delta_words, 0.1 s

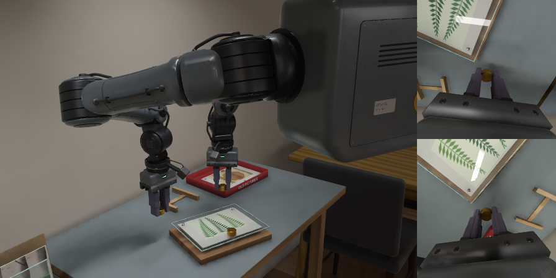R 36 583 1272, 0 100 1, -99 0 11, 25. L -147 582 1113, -1 100 0, -68 0 -73, 25. Base. Camera 682, 0 32 95, 100 1 0

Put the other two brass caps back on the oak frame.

R right 17 up 15 near 27 ccw 1 close 25 L right 34 up 13 away 7 cw 8 close 25
